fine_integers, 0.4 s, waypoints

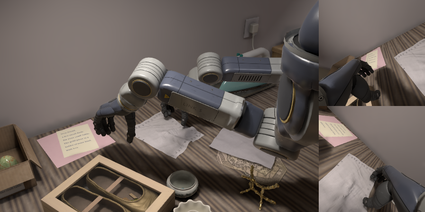R 594 -19 36, 1 0 -100, 100 5 1, 60, tips 15 9 125, 21 84 126, 4 84 126, -13 85 122, -27 86 110. L 561 212 99, 3 1 -100, -98 -19 -3, 54, tips 15 -13 124, 21 -81 125, 4 -81 125, -12 -82 122, -27 -84 109. Camera -19 550 572, 67 -55 -51, -64 -77 -2
59360,-1892,3561,21531,22719,96,5975,1498,939,12466,2073,8411,12562,391,8417,12561,-1254,8472,12179,-2746,8591,10954,56106,21195,9904,-24066,19755,-324,5365,1509,-1264,12438,2097,-8116,12536,411,-8142,12535,-1239,-8204,12162,-2743,-8359,10937

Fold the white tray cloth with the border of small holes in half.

59438,-2027,1139,21539,22734,73,5783,1520,987,12466,2072,8268,12562,392,8304,12562,-1257,8380,12179,-2763,8584,10932,56113,21183,9901,-24067,19757,-322,5378,1527,-1265,12440,2094,-8135,12537,414,-8161,12539,-1243,-8151,12162,-2740,-8425,10967
